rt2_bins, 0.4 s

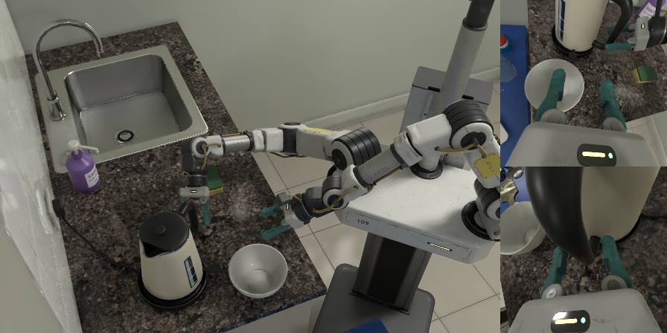R 323 -528 109, 76 31 -57, 37 -93 0, 52. L 311 -326 189, 35 -74 -58, -90 -43 0, 52. Camera 1062 -45 1276, -62 -27 -74, -39 92 0

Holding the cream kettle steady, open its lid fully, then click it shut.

0 118 125 142 127 135 123 71 128 128 128 128 128 128 71
